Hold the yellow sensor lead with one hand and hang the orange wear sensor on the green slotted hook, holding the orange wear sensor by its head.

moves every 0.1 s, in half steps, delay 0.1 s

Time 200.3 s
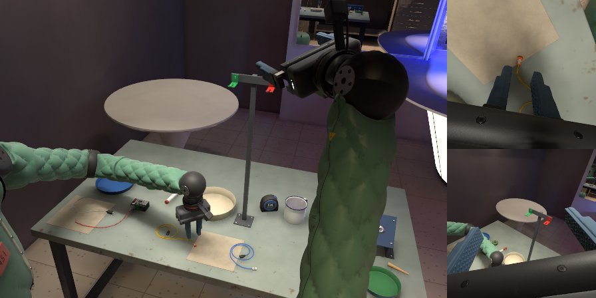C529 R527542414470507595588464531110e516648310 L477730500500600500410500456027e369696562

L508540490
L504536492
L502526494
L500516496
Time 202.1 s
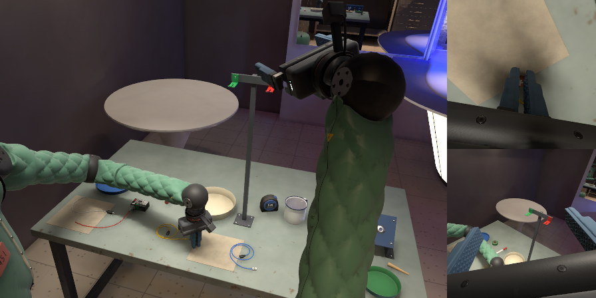C529 R527543416470507595588464531110e516649311 L479740498500600500411500454008e369699559

R486530537498502506500 L502442500501490488500
R484534541498502506500 L504432500501486484500
R484540545500502506500 L508420502501482478500
R484544545500502506497 L510414504499478474500
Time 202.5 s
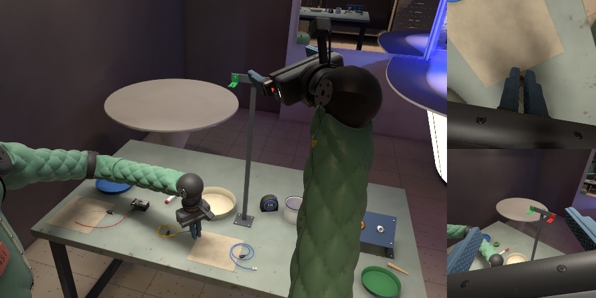C529 R525550425471507595590468530110e516653313 L480728498511599501416510447008e368696561

R486546547498502508500 L514410505497476470500e492494506
R484544547498502508490 L514412505497476470500
R486544545498502506500 L514412507497476472500
R484544545500502506492 L516412507497478472500
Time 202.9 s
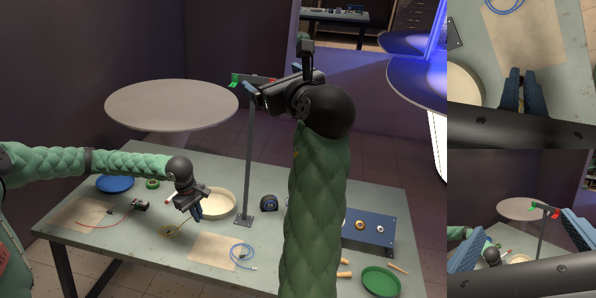C529 R522561436472507596592473529100e515659316 L483709500531595503431525433008e365694564

R484546543500502506500 L516410507495478470500
R486546543498502508492 L518408509493478468500
R486544543498502508500 L518410509491480470500
R484544545500502506492 L518410509491480470500
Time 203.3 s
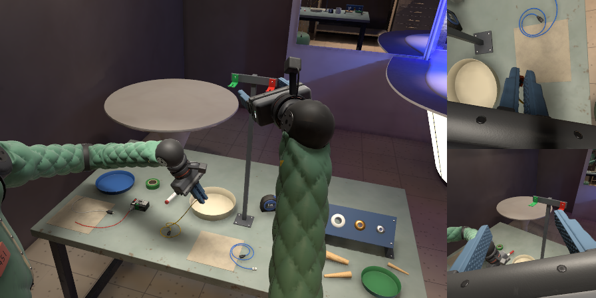C529 R519572447473506596594479527084e513667320 L488688502553585506452536420008e364690566

R484544545500502506500 L518410509489480469500e510508494
R486546545498502506493 L520406509489480467500
R486546547498502508500 L520406509487482467500
R484542545500502508492e488534534 L520408511487484469500
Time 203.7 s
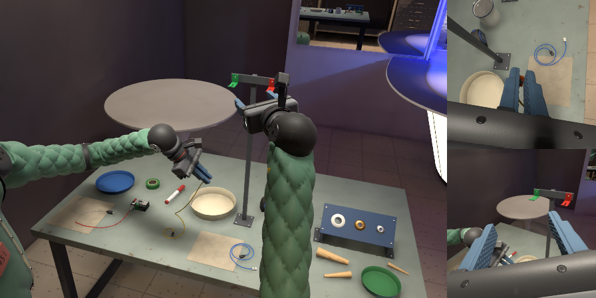C529 R517581457474506596595483526069e512671323 L491671505568573508470537412008e365691565

R484542547500502506500e488536536 L518408511487484469500
R484542545498502506494 L516408511485484467500
R484540547498502506500 L516410511485484467500
R484540547500502508495 L516408509483486469500
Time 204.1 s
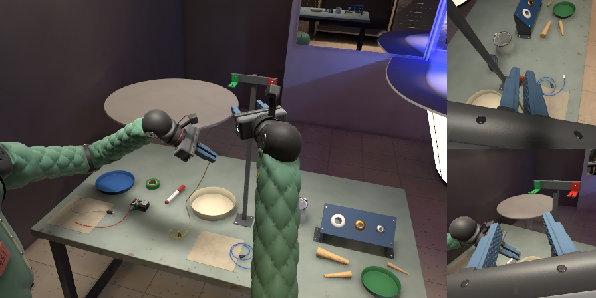C529 R514591468475506597596489525055e510677328 L495652508582557509489531406008e368692564

R486540549500502508500 L516406511483488467500
R486538549498502506500 L516408511483490467500
R484534551498502506500 L514406511483490467500
R481534555500502506500 L514404511481492467500
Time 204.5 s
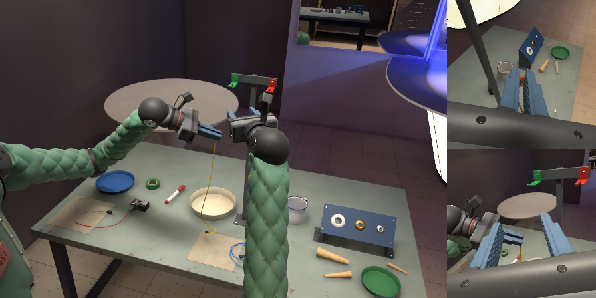C529 R511601481476506597597495524050e508682336 L499630511593535511505517402008e375695561

R481530555500502506500 L514404509481492467500
R483528557500502506500 L512404509481494469500
R483524557 L508404508483496471500
R481520555498502502500 L506406508485496473500
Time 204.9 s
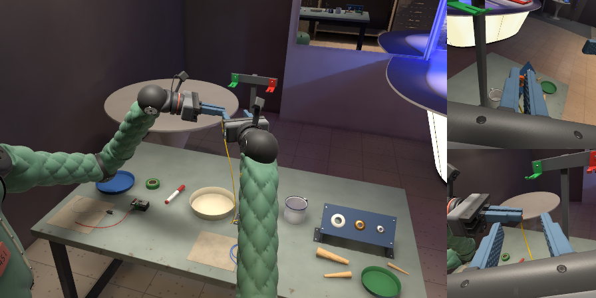C529 R508607493477505597597499523050e507685343 L502613513598518511511503401008e382697557

R484512547498502502500 L504414506487496477500
R488508536500500502500 L504430504491498484500
R491504524 L502450502494500490500
R493500514 L500464500498500494500
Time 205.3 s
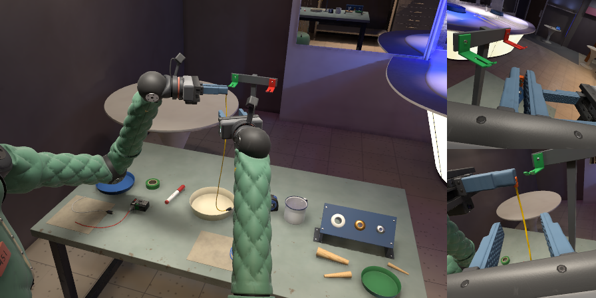C529 R505611503477505597597500523050e506685351 L503597515599505512513493401008e392696554

R496498506
R496496500 L498492496
hold
hold
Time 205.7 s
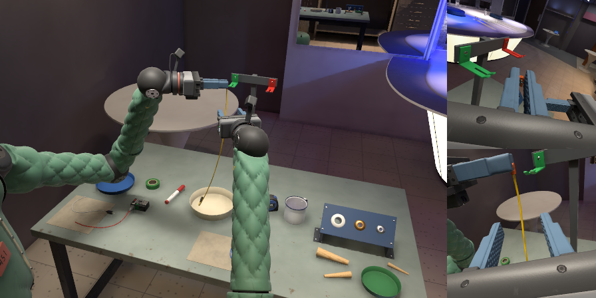C529 R505611504477505597597500523050e505685353 L503594516599504512512492401008e395694553

hold
hold
R498496496
R496494494 L498496494
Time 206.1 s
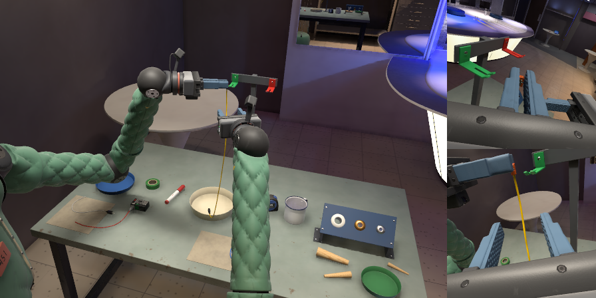C529 R505611504477505597597500523050e505685353 L503594516599504512512492401008e395694553

hold
R498494494 L498496494
R498496496
hold
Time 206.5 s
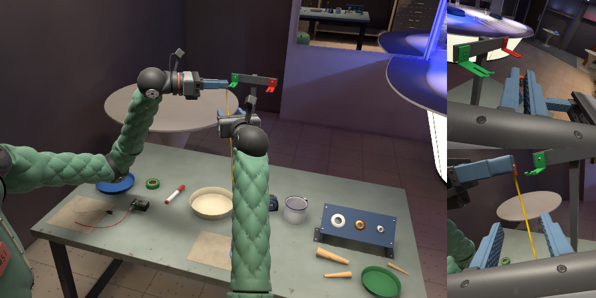C529 R505610504477505597597500523050e506685352 L503594515599504512512492401008e395694553

hold
hold
hold
hold
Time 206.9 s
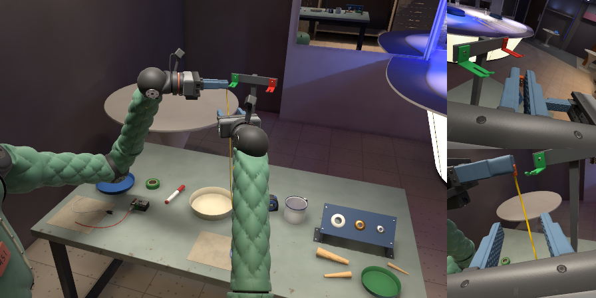C529 R504610504477505597597500523050e506685352 L503594515599504512512492401008e395694553

hold
hold
hold
hold
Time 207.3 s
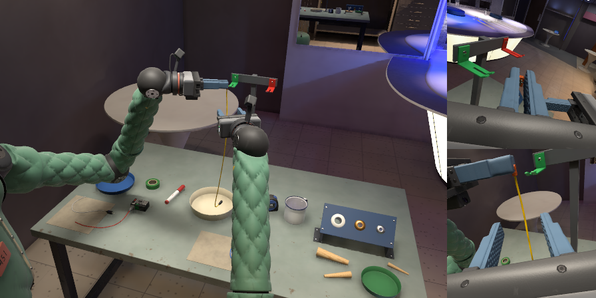C529 R504610504477505597597500523050e506685352 L503594515599504512512492401008e395694553

hold
hold
hold
hold
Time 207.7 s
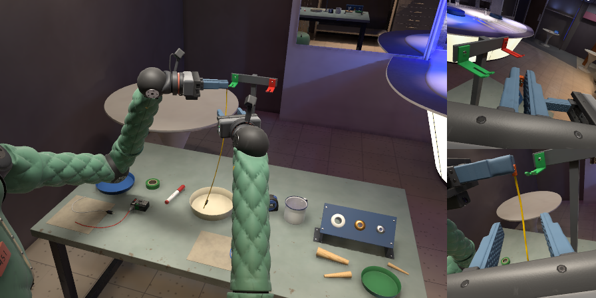C529 R504610504477505597597500523050e506685352 L503594515599504512512492401008e395694553

hold
hold
hold
hold
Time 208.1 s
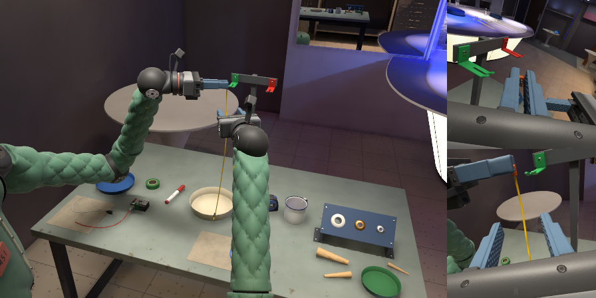C529 R504610504477505597597500523050e506685352 L503594515599504512512492401008e395694553

hold
hold
hold
hold
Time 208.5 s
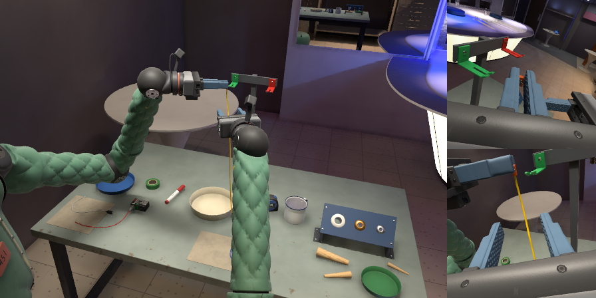C529 R504610504477505597597500523050e506685352 L503594515599504512512492401008e395694553

hold
hold
hold
hold
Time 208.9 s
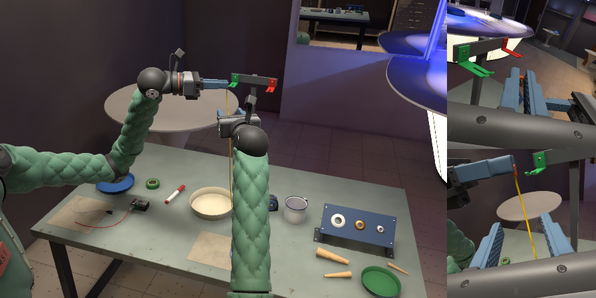C529 R504610504477505597597500523050e506685352 L503594515599504512512492401008e395694553

hold
hold
hold
hold
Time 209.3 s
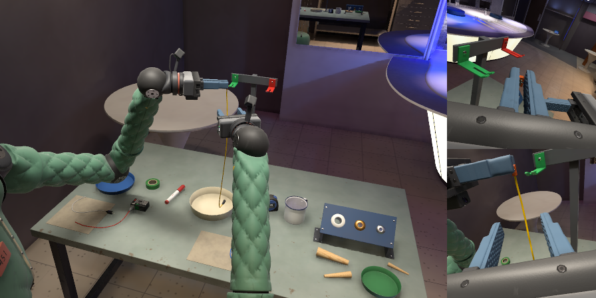C529 R504610504477505597597500523050e506685352 L503594515599504512512492401008e395694553

hold
hold
hold
hold
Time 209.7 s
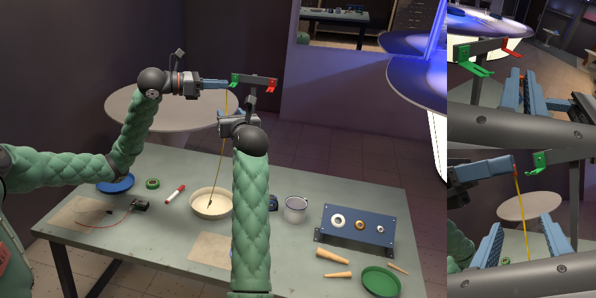C529 R504610504477505597597500523050e506685352 L503594515599504512512492401008e395694553

hold
hold
hold
hold
